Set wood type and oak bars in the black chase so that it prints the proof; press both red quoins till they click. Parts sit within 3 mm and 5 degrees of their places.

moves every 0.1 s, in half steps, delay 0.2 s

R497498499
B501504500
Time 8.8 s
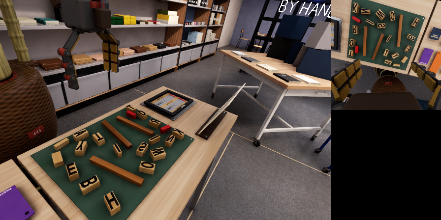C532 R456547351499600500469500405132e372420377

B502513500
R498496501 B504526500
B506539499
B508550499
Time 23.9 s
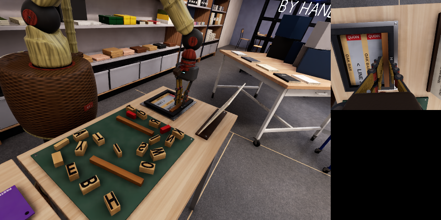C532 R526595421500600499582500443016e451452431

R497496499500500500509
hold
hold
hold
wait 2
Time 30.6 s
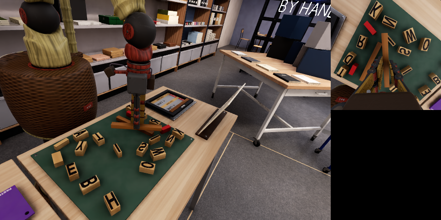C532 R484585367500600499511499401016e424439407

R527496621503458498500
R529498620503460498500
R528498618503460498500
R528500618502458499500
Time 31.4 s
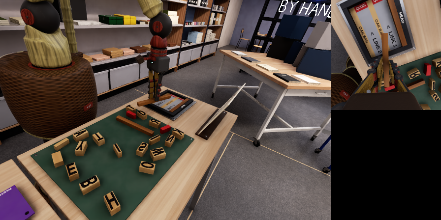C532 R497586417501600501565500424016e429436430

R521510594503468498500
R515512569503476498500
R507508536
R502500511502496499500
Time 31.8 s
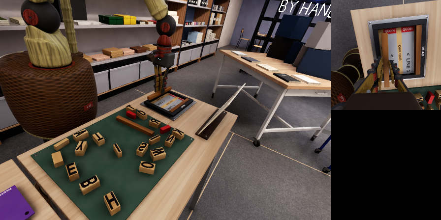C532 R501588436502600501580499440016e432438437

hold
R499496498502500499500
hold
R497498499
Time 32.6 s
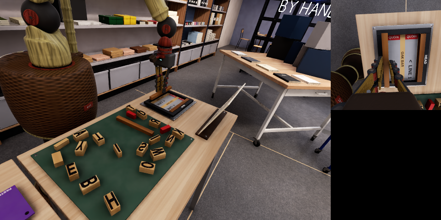C532 R502590439503600502582499443016e433439439

R497508499
R497508499
R496504498
R495502496
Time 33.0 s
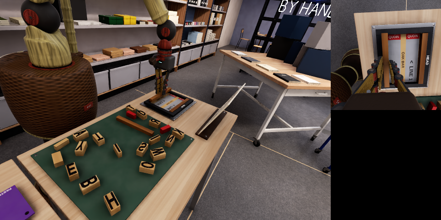C532 R502592439503600503582499443016e435441439

R495502496497500502500
R496506498495500503500
R498506501495500503500
R498506504497500502500
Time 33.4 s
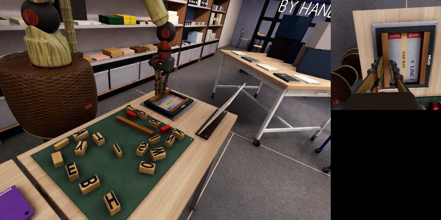C532 R502593438502600502582500443016e435441439

R497504502
hold
R498498501500500500500
hold
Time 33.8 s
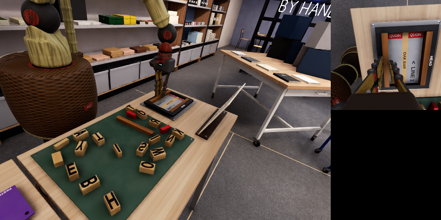C532 R502595439500600499582499443016e437442440

hold
R497496499
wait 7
R497496499500500500509
hold
hold
hold
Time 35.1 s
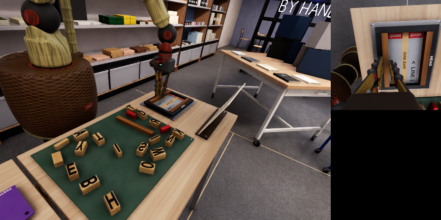C532 R502595439500600499582499443016e437443440

hold
hold
hold
hold
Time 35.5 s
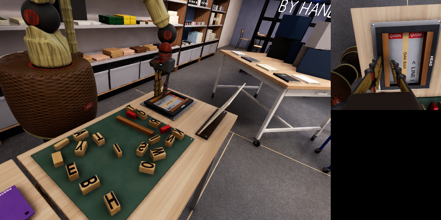C532 R502595439500600499582499443026e437443440

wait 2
R498498497
R497498495
hold
R496496498
hold
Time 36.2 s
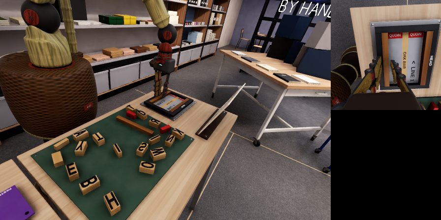C532 R502595438500600499582499443026e437443440

hold
R497478499
R496462493500504500503
R484450458502528499500
R468454418502554499500
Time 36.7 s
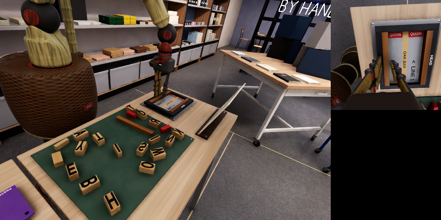C532 R502593438500600499582499443026e435441440

R458464393500568500500
R457478387501572502500
R458488389501574502500
R458494389498574501500
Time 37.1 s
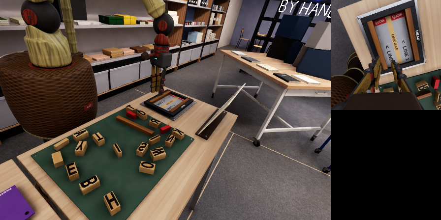C532 R496585424501600500560499420029e428436433

R456496390498574501500
R456498390498574501500
R457502387498574501500
R459508391498572501500
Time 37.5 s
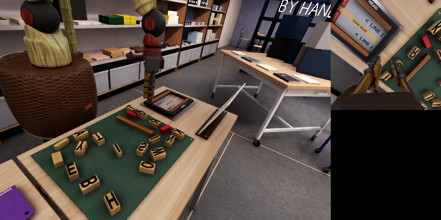C532 R488584401501600500511500401029e423434423

R466512409498560501500
R473514434498544501500
R484510465498524501500
hold
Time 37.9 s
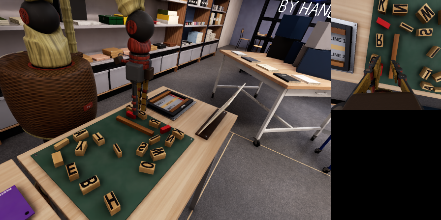C532 R480586380501600501462501408029e421436413

hold
hold
hold
hold
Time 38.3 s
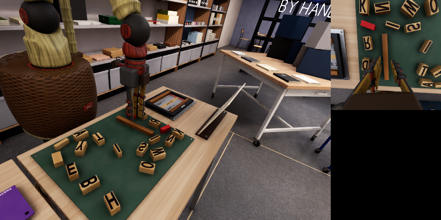C532 R478587375500600500452500412029e421437410

hold
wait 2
R498518501
R498536501
R498542501
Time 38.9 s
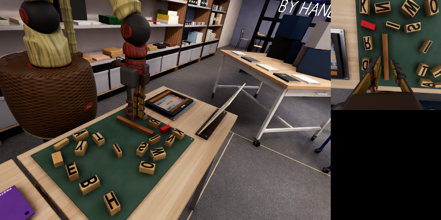C532 R478587375500600500452500412029e421437410

R498532501498500501500
R498520501
R497508502
R497500499
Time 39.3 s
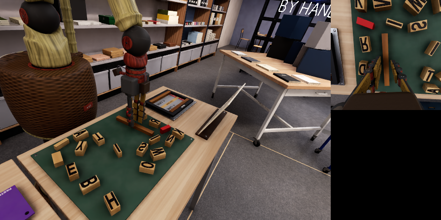C532 R478595375499600500452499412029e426441408

R497498499
R499498498500500500485
hold
hold
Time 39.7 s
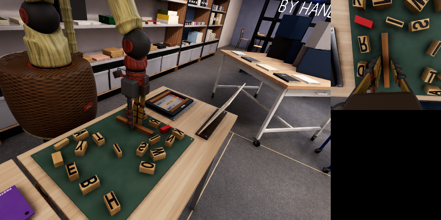C532 R478597375499600499452499412029e427442408

R498496501
hold
hold
hold
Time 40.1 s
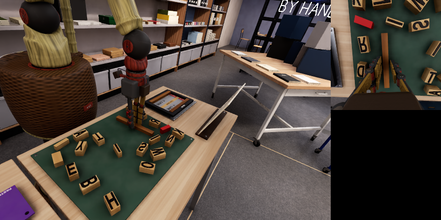C532 R478597375499600499452499412021e427442408

hold
R498480501
R501462504502504499500
R512450526502522499500
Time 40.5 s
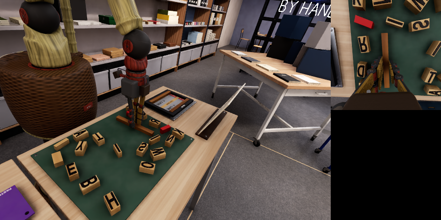C532 R478597375499600499452499412016e426441408

R526450550502542499500
R542462571502558499500
R550478582502568499500
R552490586503574501500
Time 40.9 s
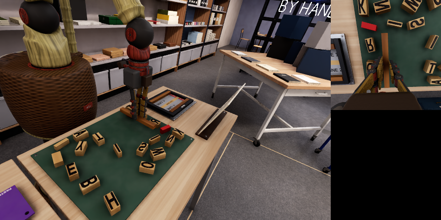C532 R481588380500600500439500420016e423437412

R552494586504574499500
R549496585503574498500
R549496585503574498500
R549498585504574499500
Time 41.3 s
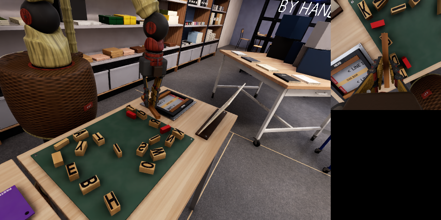C532 R492585398500600501408500461016e427437421

R551502584504574499500
R551506584504574499500
R549508581504572499500
R540512567504560499500
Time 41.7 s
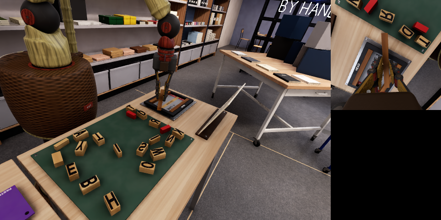C532 R504586416501600501401501513016e433439429

R528518549503544498500
R512512526503524498500
R504502507
R499496498502502499500
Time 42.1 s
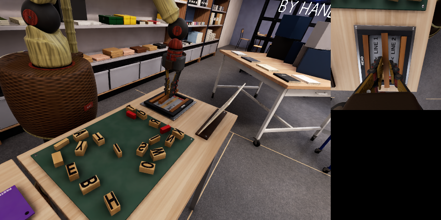C532 R513589430501600502416500554016e439443435

hold
hold
R497498499
R496502498
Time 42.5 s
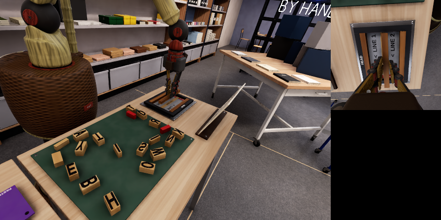C532 R513590431502600503418500557016e440444435

R496506498
R496508498502498499500
R499508498
R498508497
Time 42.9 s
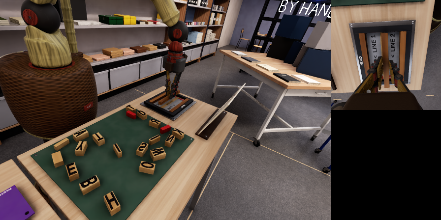C532 R513591431502600503418500557016e441444435

R498506497
R496504498
R495502496
R495502496497500502500
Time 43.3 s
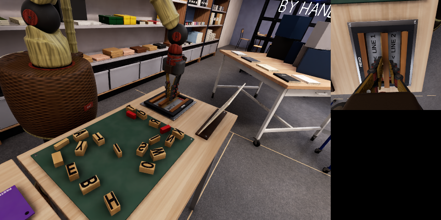C532 R513593431502600504417500557016e442445434

R497504499495502503500
R499508503495502503500
R498510501497500502500
hold
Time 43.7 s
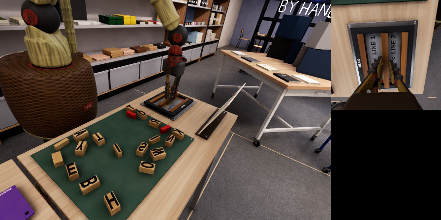C532 R513595431501600501418500557016e443446435

hold
hold
hold
hold
hold
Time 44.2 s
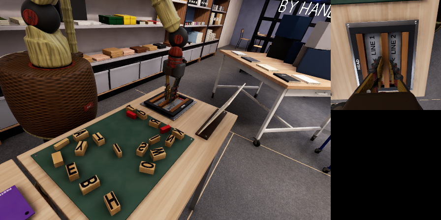C532 R513596431500600500418500557016e444447436

hold
R499496498500500500506
hold
R497496499
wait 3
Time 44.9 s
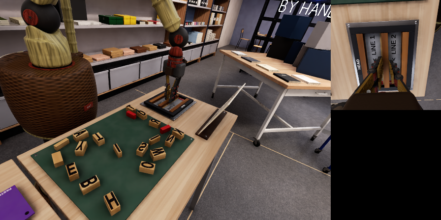C532 R513596431500600500418500557017e444447436

hold
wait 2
R497480499
R497464492500498500528
R493452457499486498500
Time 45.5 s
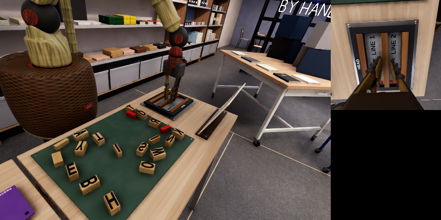C532 R513596431500600500418500557023e444447436

R486454418500474500500
R486462392500466500500
R487474382500464500500
R487484382500462500500
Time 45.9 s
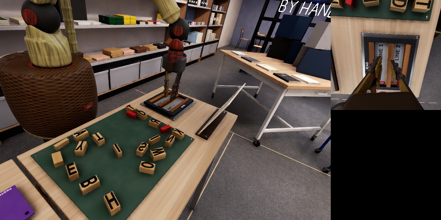C532 R512587420500600500411500546026e439443432

R487488382498460501500
R484492381498460501500
R485492380498462501500
R485494380498462501500
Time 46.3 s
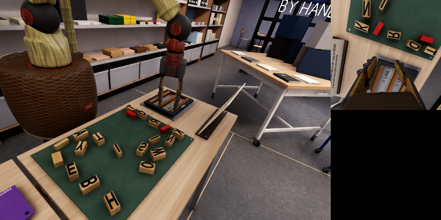C532 R509584392500600501401500516051e436443417

R485496380497462499500
R485500383497462499500
R485500383497462499500
R487504382498460501500
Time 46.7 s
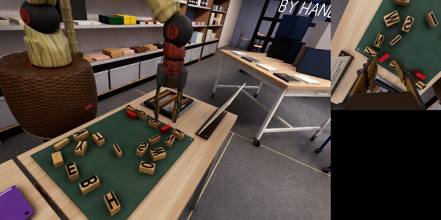C532 R506584370500600501400500492051e436445408

R487506386498462501500
R489510407497470499500
R491512432497478499500
R494506466497488499500
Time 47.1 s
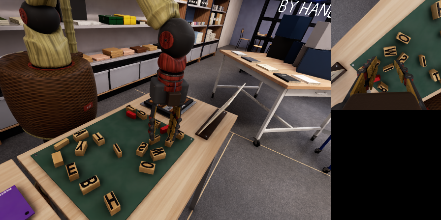C532 R504585345499600501406500465051e437451395

hold
hold
hold
R498496501500500500500
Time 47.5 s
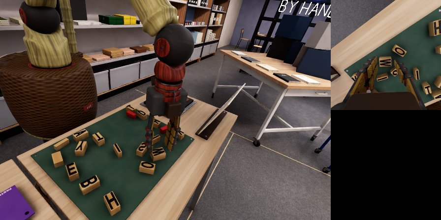C532 R503587338499600500409499458051e437454390

hold
R498506501
R499520503
R499530503
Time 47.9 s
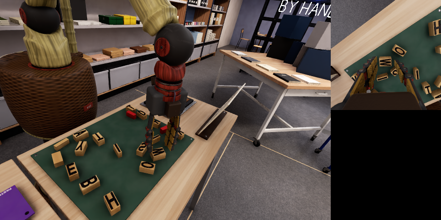C532 R503588338499600500409499458051e437454390

R499528503
R498518504
R498510504
hold
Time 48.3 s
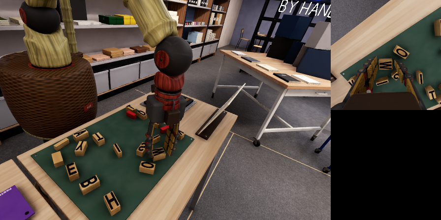C532 R503593338499600500409499458051e439457389

hold
R498496501500500500487
hold
hold
hold
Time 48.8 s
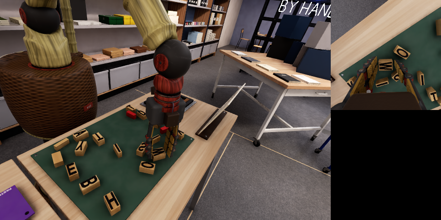C532 R503594339499600500409499458051e439458389

hold
hold
hold
hold
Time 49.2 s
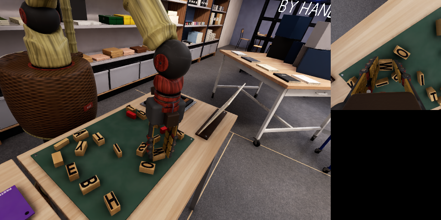C532 R503595339499600500409499458041e439458389

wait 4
R498498504
R499498506
hold
hold
hold
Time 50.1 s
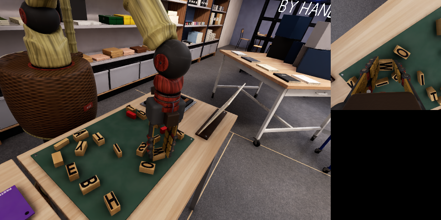C532 R503595339499600500409499458041e439458389

R498482501
R499464506499498498500
R500450526499482498500
R503448551500462500500
R506462570500446500500
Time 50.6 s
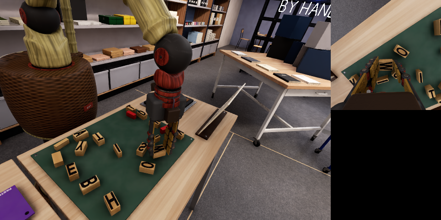C532 R503590340500600500410500456041e438456390

R509476583500436500500
R508488588501430502500
R508490588501430502500
R508492588502430499500
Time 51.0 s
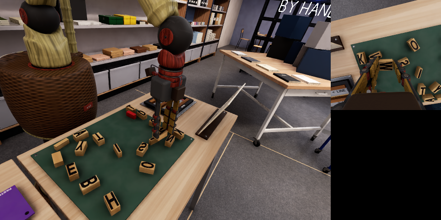C532 R504584355500600499435499424041e436449398

R508494588502430499500
R507494587500430500500
R507496587501432502500
R507498587503432501500
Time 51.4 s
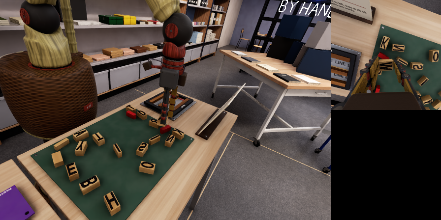C532 R507583373500600500481499402041e436445408

R507500587502430499500
R505502588502430499500
R507500587502430499500
R507504587500430500500
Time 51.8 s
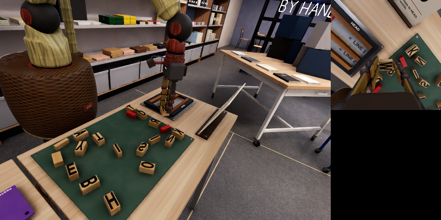C532 R509584391500600499532499405041e436443417

R506508582500432500500
R505512569502444499500
R504514550503460501500
R499510524503478501500
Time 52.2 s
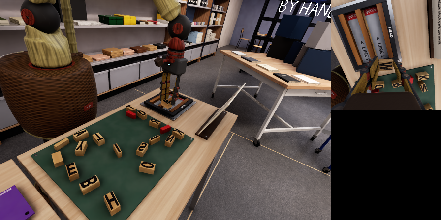C532 R511585409499600499573500432041e437442425

hold
hold
R497496499
hold
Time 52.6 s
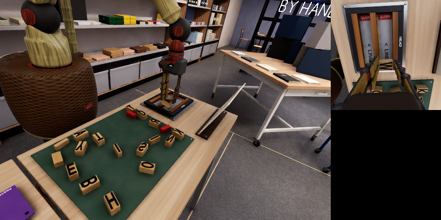C532 R511588414499600500582501443041e439443428

hold
R498496497
hold
R498496497
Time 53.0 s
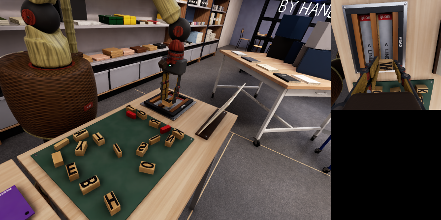C532 R511588414499600500582501443041e439443428

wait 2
R497500499
R497504499499500498500
R496508498
R496508498
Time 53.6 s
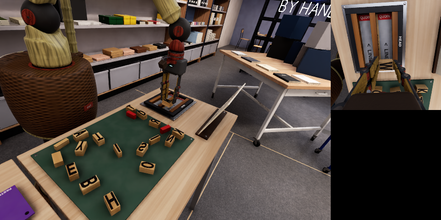C532 R511588414499600500582501443041e439443428

R496508498
R498508497
R498508497
R496508498
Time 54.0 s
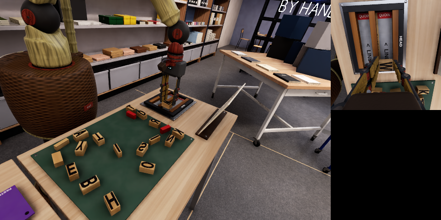C532 R511590414500600499582500443041e440445428

R496508498
R496508498
R498508497
hold
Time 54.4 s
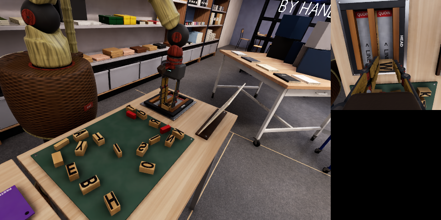C532 R511593414500600499582500443041e441446427

R497500499500498500510
R497496499500498500506
R497496499500500500500
hold
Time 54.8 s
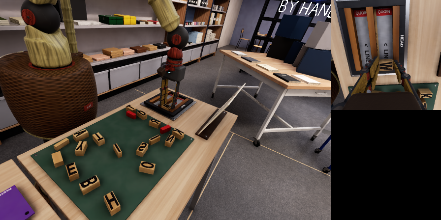C532 R511594413500600499582500443041e442446427

hold
hold
hold
hold
